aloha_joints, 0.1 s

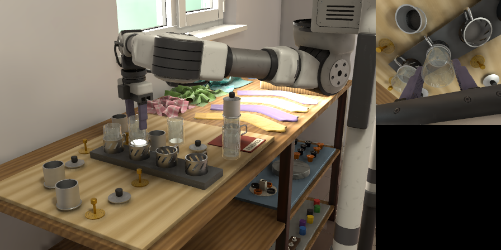R joints -64 100 91 107 81 86 -112, 716 82 139, 0 0 -100, -94 35 0, 53. Torso joints 640. Base. Camera -31 996 540, 50 -80 -33, -85 -53 -2
[-1.110, 1.748, 1.596, 1.867, 1.406, 1.496, -1.958, 0.48, 0.640, 0.000, 0.000, 0.000]

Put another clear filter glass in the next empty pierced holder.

[-1.107, 1.720, 1.638, 1.873, 1.445, 1.463, -1.964, 0.42, 0.640, 0.000, 0.000, 0.000]
